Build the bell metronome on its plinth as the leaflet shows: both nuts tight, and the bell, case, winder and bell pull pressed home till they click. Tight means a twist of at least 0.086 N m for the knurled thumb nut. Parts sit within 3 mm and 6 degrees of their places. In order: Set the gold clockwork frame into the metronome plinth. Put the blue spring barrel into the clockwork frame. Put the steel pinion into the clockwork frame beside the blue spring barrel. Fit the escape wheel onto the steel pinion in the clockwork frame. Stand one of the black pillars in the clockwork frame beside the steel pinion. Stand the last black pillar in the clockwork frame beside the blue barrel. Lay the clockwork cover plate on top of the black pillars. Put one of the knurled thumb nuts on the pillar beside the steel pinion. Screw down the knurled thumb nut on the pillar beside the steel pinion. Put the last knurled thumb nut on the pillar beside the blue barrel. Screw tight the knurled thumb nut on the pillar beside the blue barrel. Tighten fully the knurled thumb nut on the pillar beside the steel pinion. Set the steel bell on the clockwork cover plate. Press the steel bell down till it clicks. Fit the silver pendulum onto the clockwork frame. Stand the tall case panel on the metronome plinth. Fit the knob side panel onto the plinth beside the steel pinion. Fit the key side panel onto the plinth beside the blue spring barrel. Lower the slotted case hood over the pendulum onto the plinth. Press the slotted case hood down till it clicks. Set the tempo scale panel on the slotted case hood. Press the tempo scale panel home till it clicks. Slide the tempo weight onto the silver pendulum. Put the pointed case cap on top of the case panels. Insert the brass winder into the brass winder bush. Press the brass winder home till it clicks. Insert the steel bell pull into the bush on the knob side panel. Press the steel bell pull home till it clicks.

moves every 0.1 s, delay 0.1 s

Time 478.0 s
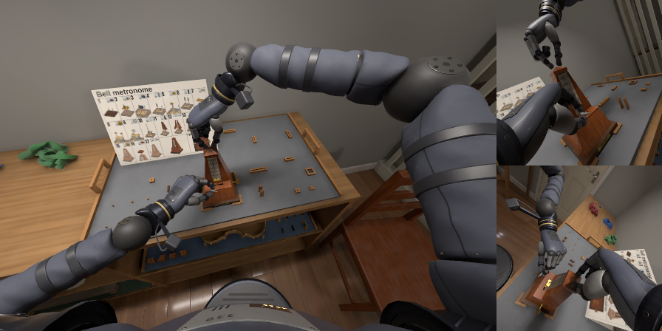C550 R475579342500600500403500477002t515535624i516559625m506543574r490540566l478539560e570529320 L470612326551573546476563427002t515465624i516443625m506455563r490458556l478458551e376590237 E500550

L461524522504486482500
L473532525505486482500
L492526520504490488500
L506514511502495495500
L508504505
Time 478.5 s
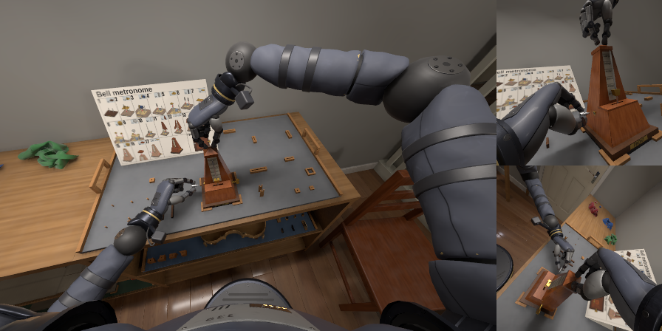C550 R475579342500600500403500477002t515535624i516559625m506543574r490540566l478539560e570529320 L454622336558553562510570430002t515465624i516443625m506455563r490458556l478458551e399611217 E500550

hold
hold
hold
L502500500
L504500501
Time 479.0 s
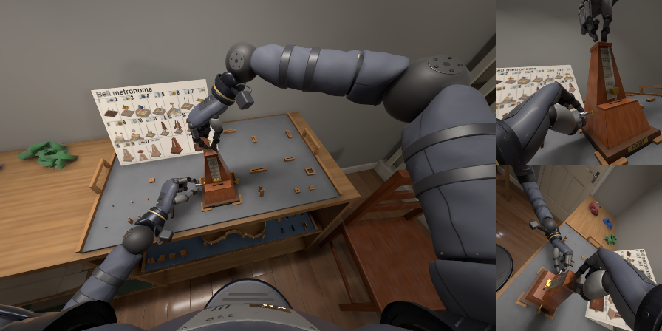C550 R475579342500600500403500477002t515535624i516559625m506543574r490540566l478539560e570529320 L456623338557552563512571430002t515465624i516443625m506455563r490458556l478458551e402613217 E500550

L504500502
L504500501
hold
Lt502489497i502510497r500499500
hold
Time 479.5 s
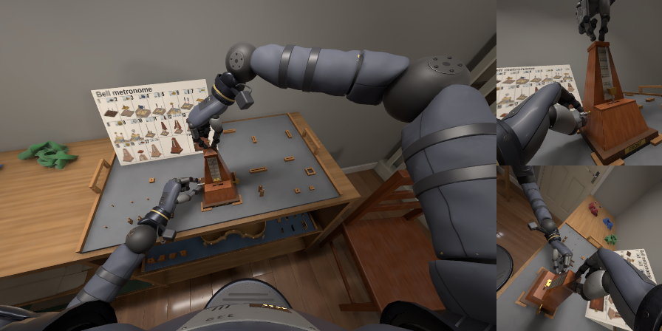C550 R475579342500600500403500477002t515535624i516559625m506543574r490540566l478539560e570529320 L458623338557553563512571430002t515465624i516443625m506455563r490458556l478458551e403614218 E500550

hold
L502500501
L504500501
hold
hold
